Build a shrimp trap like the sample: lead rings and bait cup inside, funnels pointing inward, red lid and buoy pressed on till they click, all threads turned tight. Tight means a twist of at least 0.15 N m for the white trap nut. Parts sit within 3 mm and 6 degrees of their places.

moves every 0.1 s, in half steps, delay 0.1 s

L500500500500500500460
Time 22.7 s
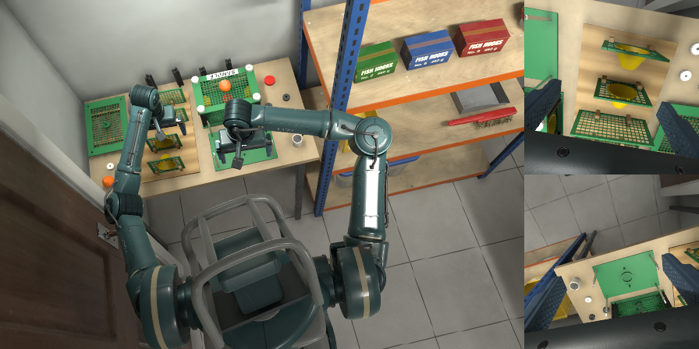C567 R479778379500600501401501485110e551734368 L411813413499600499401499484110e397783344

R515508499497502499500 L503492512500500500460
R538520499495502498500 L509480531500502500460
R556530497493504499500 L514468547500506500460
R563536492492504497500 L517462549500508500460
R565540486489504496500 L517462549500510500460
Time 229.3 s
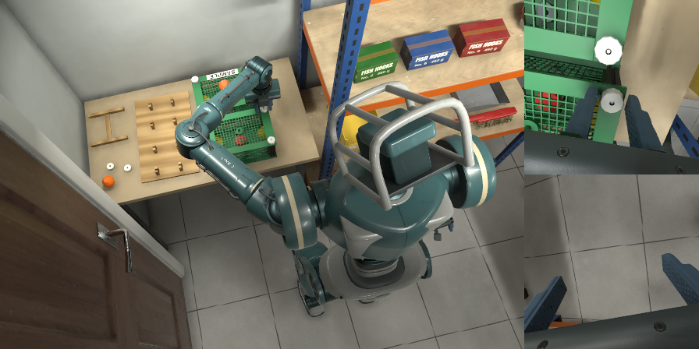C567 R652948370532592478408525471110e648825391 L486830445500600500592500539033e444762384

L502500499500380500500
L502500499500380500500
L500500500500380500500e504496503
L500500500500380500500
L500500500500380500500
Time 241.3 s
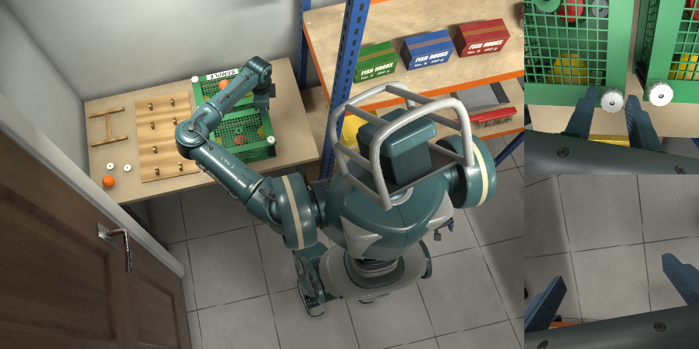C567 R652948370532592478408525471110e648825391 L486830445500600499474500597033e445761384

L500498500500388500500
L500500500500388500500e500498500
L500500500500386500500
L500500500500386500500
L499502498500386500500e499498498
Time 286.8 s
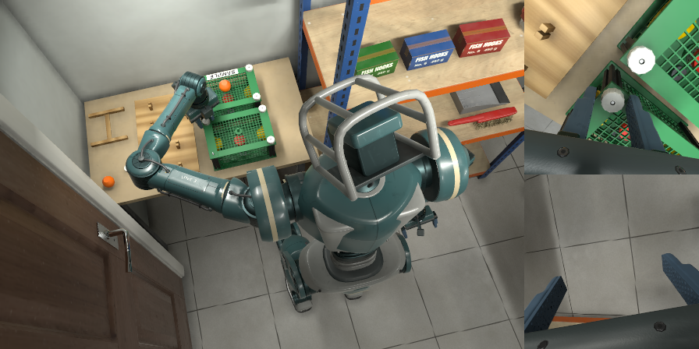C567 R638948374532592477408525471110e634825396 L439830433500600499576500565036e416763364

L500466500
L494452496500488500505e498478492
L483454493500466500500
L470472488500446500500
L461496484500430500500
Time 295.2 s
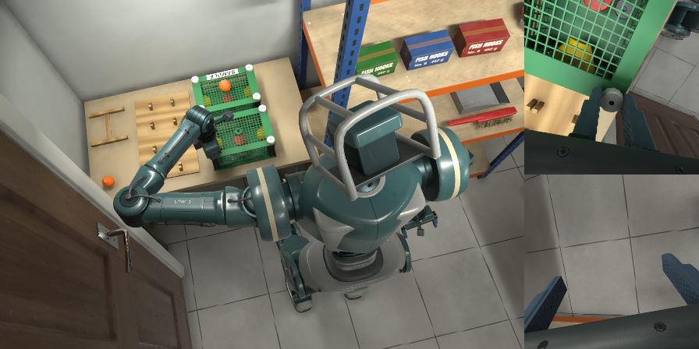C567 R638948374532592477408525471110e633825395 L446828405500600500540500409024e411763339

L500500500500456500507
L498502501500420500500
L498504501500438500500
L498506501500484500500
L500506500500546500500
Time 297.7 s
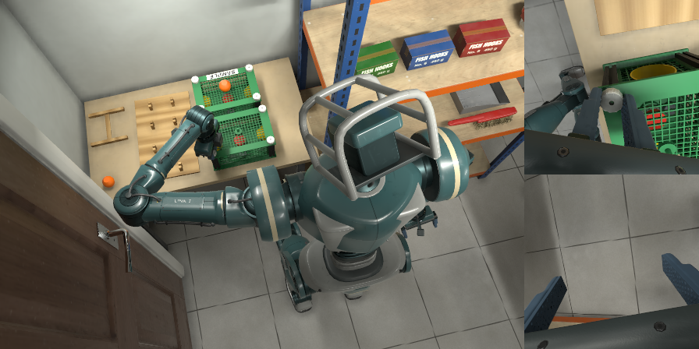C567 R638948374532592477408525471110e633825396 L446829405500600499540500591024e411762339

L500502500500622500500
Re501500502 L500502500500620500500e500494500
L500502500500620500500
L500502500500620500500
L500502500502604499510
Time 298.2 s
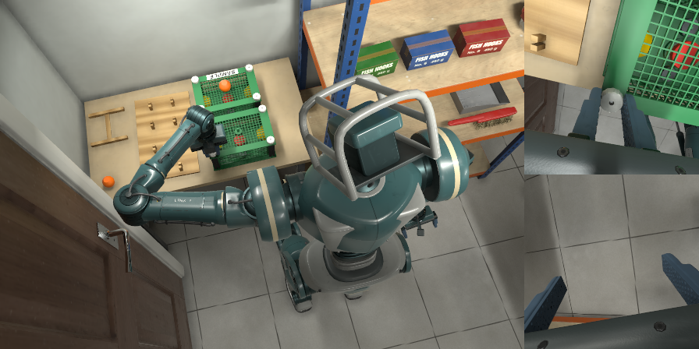C567 R638948374532592477408525471110e633825396 L446829405500600499600500503024e411762339

L500504500502522499509
L500504500500432500500
L500500500500388500500
L500500500500380500500e498496501
Re505500497 L500500500500380500500
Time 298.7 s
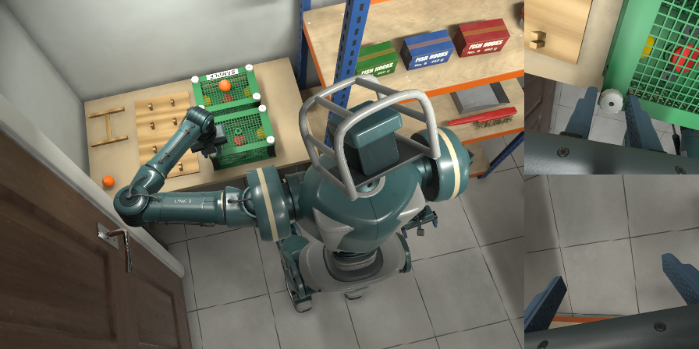C567 R638948374532592478408525471110e633824396 L446829404500600500587500550033e411762339

L501500502500380500500
L500500500500380500500
L500498500500380500500e498496501
L500500500499380498500
L500500500499380498500
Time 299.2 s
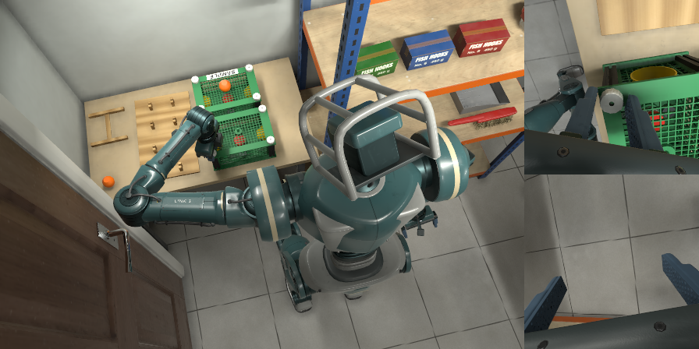C567 R638948374532592478408525471110e633824395 L446829405500600500494500600033e411762339

L500500500500380500500
L500500500500380500500
Re501500502 L500500500500378500500e500496500
L500500500500378500500
L500500500500380500500
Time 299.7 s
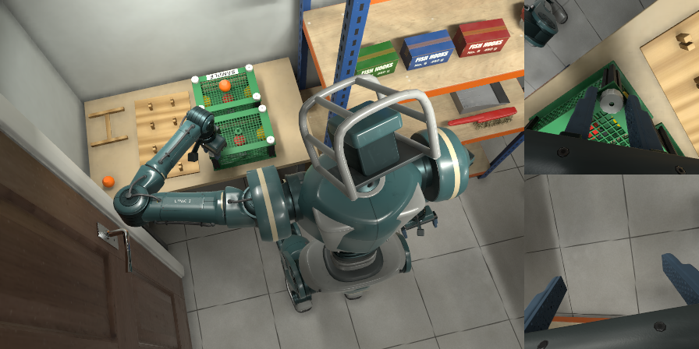C567 R638948374532592477408525471110e633825396 L446829405500600500407500537033e411762339

L500500500499382498500
L500500500499380498500
L500500500500378500500
Re501500502 L500500500500380500500e500496500
L500500500500380500500
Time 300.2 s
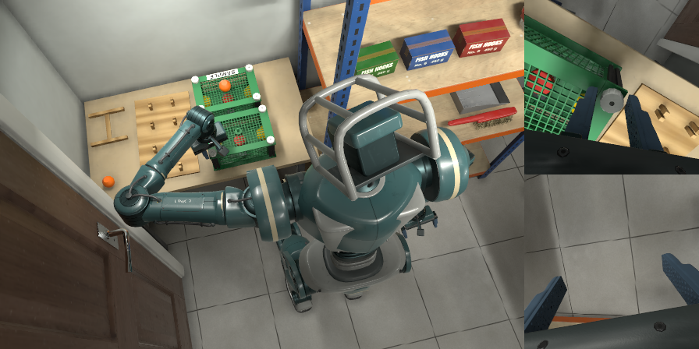C567 R638948374532592477408525471110e633825396 L446829405500600500426500433033e411763339

L500500500500380500500
L500500500499380498500
L500500500500380500500
L500500500500380500500
L500500500500380500500e497498499
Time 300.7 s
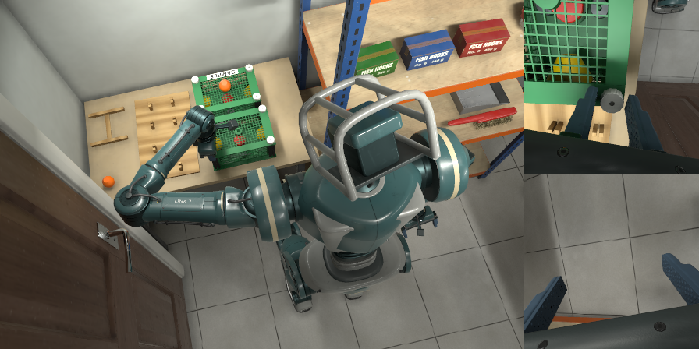C567 R638948374532592477408525471110e634825396 L446829405500600500527500404033e411763339

L500500500500388500500
L500500500500428500500
hold
hold
hold
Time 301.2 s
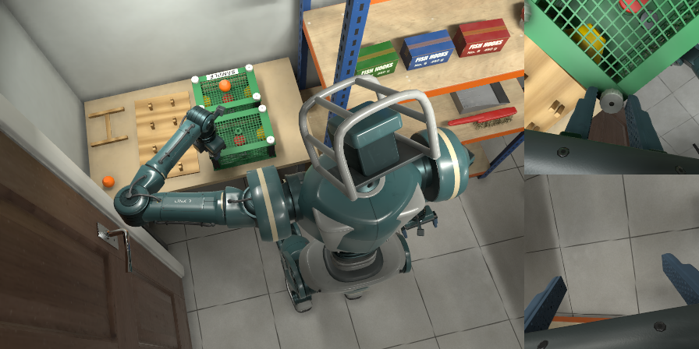C567 R638948374532592477408525471110e634825396 L446829405500600499573500431033e411763339

L500500500500550500488
L500500500500600500500
L500500500500618500500
L500500500502618499500e499494498
L500500500502620499500
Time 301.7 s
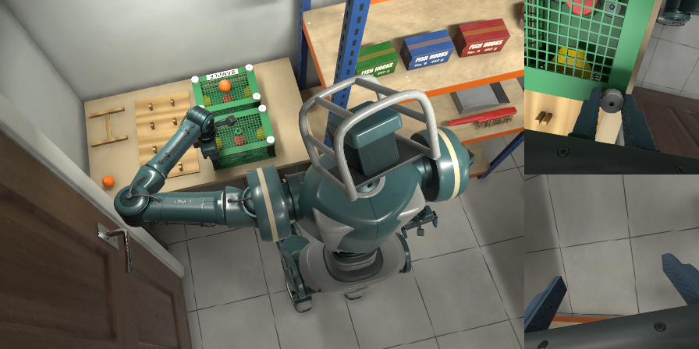C567 R638948374532592477408525471110e633825396 L446829405500600500502500400024e411763339

L500500500500622500500
L500500500501622502500
L500500500500620500500
L500500500500620500500
L500500500500620500500
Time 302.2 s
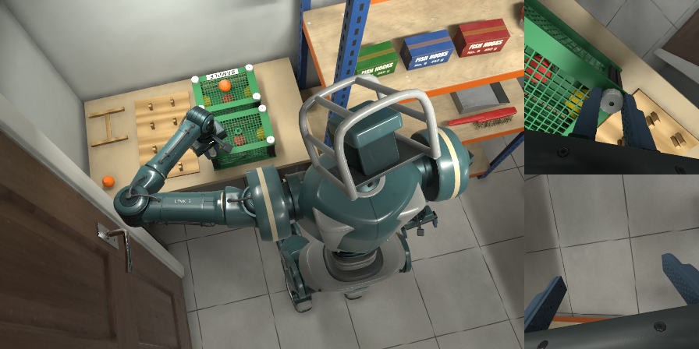C567 R638948374532592477408525471110e633825395 L446829405500600500411500455024e411763339

Re501500502 L500500500500620500500e500494500
L500500500500620500500
L500500500500620500500
L500500500500620500500
L500500500502620499500
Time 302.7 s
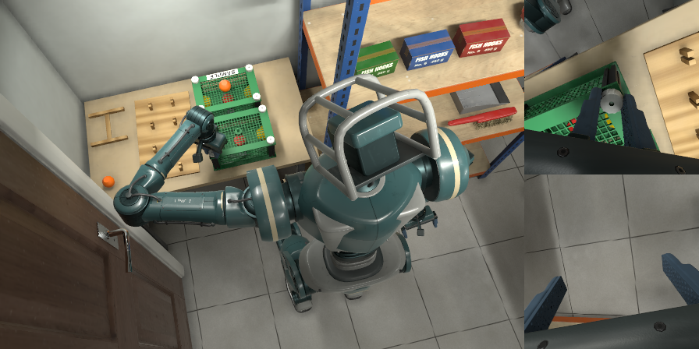C567 R638948374532592477408525471110e633825396 L446829405500600499420501560024e411763339

L500500500502622499500
Re501500502 L500500500501622502500e500494500
L500500500501620502500
L500500500500620500500
L500500500500620500500
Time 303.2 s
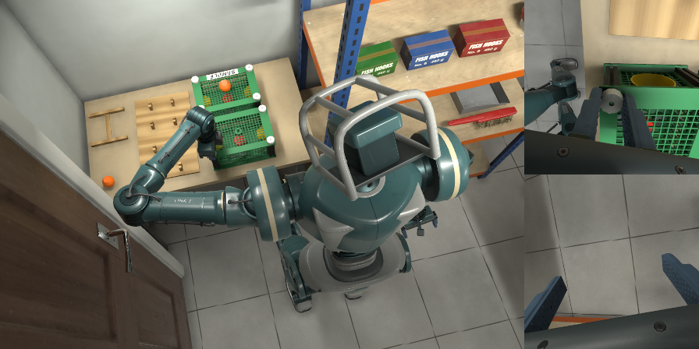C567 R638948374532592477408525471110e633825396 L446829405500600500520500598024e411762339

L500500500500620500500
L500500500500620500500
L500500500502620499500
Re501500502 L500500500502620499500e500494500
L500500500500622500500
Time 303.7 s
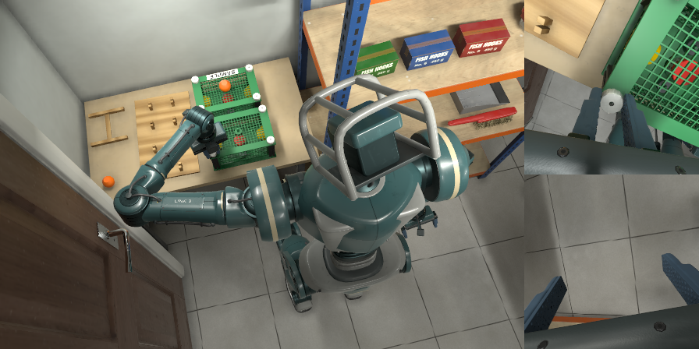C567 R638948374532592477408525471110e633825396 L446829405500600500593500536024e411763339

L500500500500604500509
L500500500500520500500
L500500500500432500500
L500500500500388500500
L500500500500380500500
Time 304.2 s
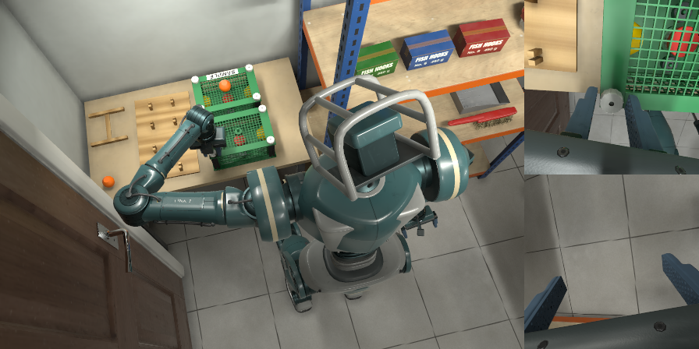C567 R638948374532592477408525471110e633825396 L446829405500600499598500518033e411762339

L500500500500380500500
L500500500500380500500e498496501
L500500500500380500500
L500500500500380500500
L500500500500380500500
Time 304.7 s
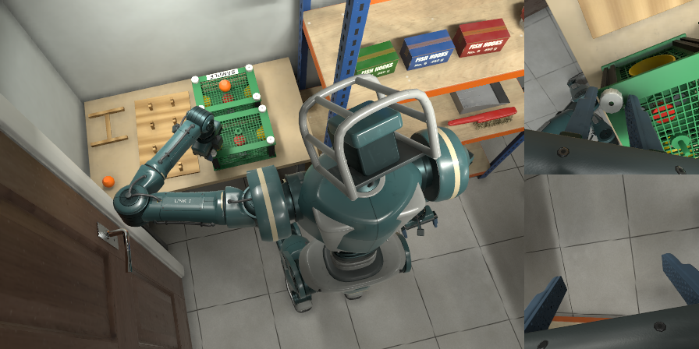C567 R638948374532592477408525471110e633825396 L446829405500600500516500599033e411762339

L500498500500380500500
L500500500499378498500
Re501500502 L500500500499380498500e501494502
L500500500500380500500
L500500500500380500500
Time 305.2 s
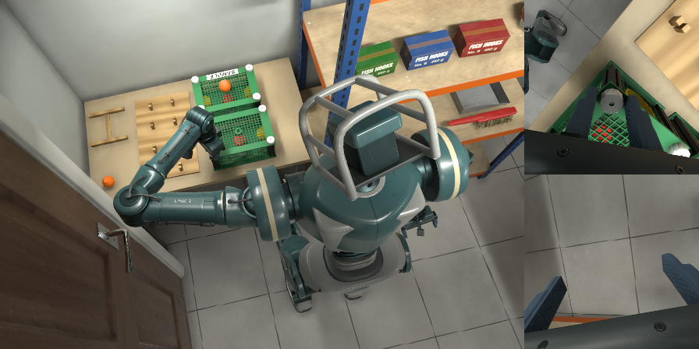C567 R638948374532592477408525471110e633825396 L446829405500600500418500558033e411762339

L500500500499380498500
L500500500499380498500
L500500500500380500500
L500500500500380500500
L500500500500380500500
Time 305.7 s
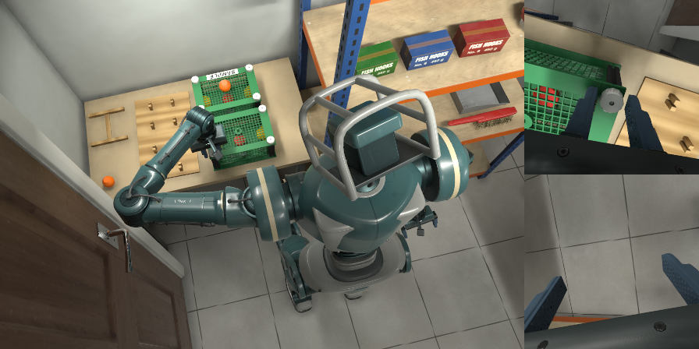C567 R638948374532592477408525471110e633825396 L446829405500600500412500452033e411763339

L500500500499380498500e498496501
L500500500499380498500
L500500500500380500500
L500500500500380500500
L500500500500380500500
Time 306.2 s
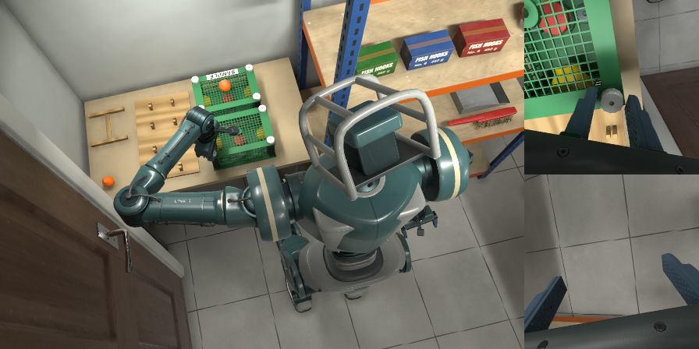C567 R638948374532592477408525471110e633825396 L446829405500600500505500400033e411763339

L500500500500378500500
Re501500502 L500500500500386500500e501494502
L500500500500430500500
L500498500500474500500
hold
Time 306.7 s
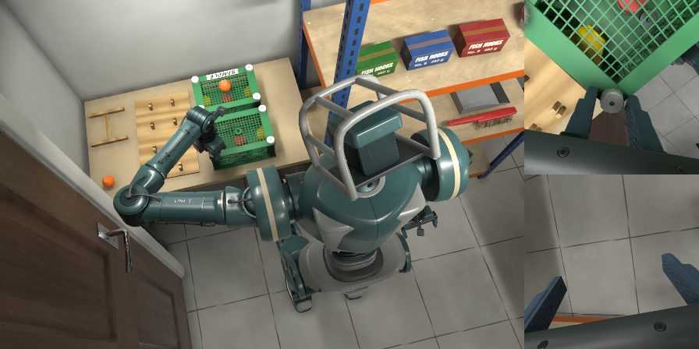C567 R638948374532592477408525471110e633825396 L446829405500600500573500432033e411762339

L500500500
L500500500500510500488
L500500500500550500500
L500500500500594500500
L500500500500616500500
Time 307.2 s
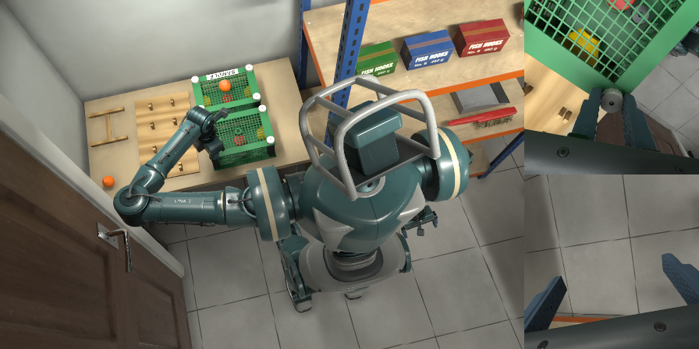C567 R638948374532592477408525471110e633825396 L446829405500600500544500410024e411763339

L500500500500620500500
L500500500500620500500
L500500500500620500500
L500500500500622500500e498496501
Re507500496 L500500500500622500500
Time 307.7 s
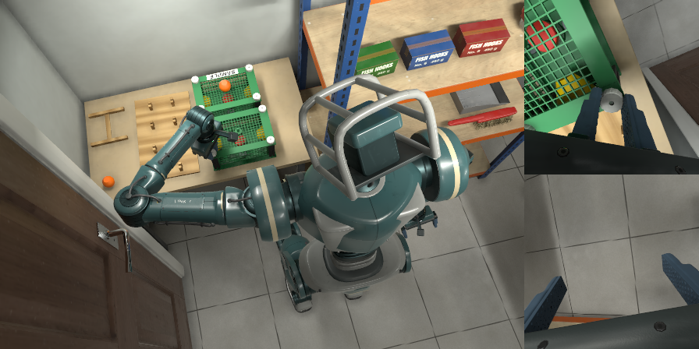C567 R638948374532592477408525471110e633824396 L446829405500600500439500421024e411763339

L500502500500620500500
L500502500500620500500e498498501
L500502500500620500500
L500500500500622500500
L500500500502622499500
